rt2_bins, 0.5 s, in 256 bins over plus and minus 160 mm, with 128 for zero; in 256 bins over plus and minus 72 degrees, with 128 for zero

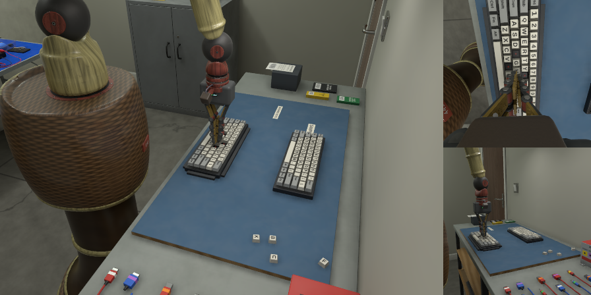R 421 34 66, 0 0 -100, 97 -23 0, 0. Base. Camera 531 -876 657, -9 82 -57, 99 11 0

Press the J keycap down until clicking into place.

0 128 128 115 128 128 128 255 128 128 128
